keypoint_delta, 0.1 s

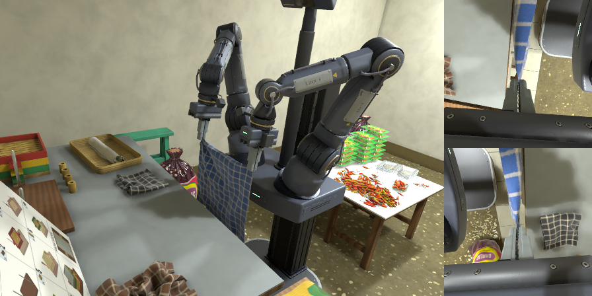R -45 405 1051, -11 99 -8, -79 -13 -59, 2. L 119 404 831, -11 99 -8, 80 13 59, 2. Base. Camera 1390, 3 39 92, 100 -7 0

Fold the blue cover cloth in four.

R487533491501500499508502504 L488533491499500499506502504 B500500500
